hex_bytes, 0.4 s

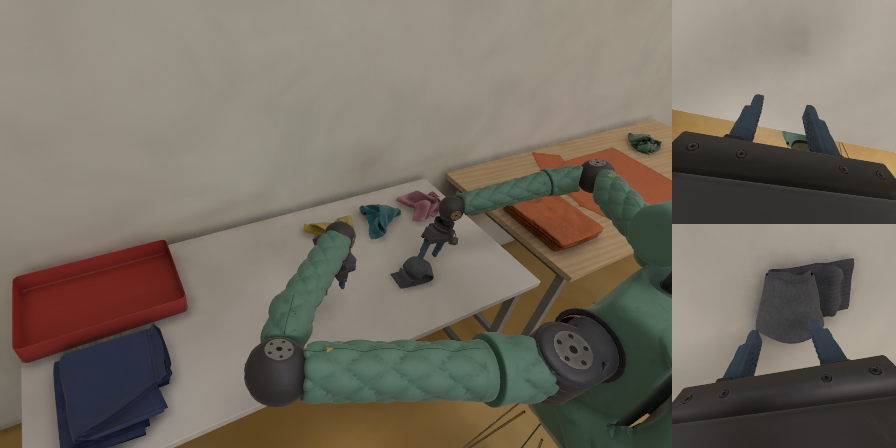R 438 1109 1171, -18 98 -10, -86 -21 -46, 59. L 80 1017 902, 0 100 0, 87 0 49, 50. Base. Camera 1990, 6 65 76, 100 -9 0

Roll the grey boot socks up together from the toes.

8227A79557F67D38E280F8008008008008008008C9800800800
